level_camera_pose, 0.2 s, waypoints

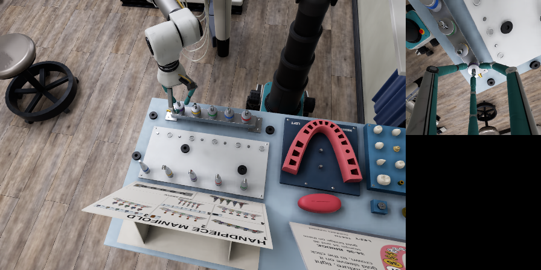R -143 802 526, -1 100 0, -95 -1 -32, 35, tips 0 -23 200, 20 12 200, -21 12 200. Base. Camera 868, -7 89 45, 100 8 0
R464701382499600500405499468035t500500500i500500500m500500500 B500500500

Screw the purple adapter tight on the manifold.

R464701382500600499440499420035
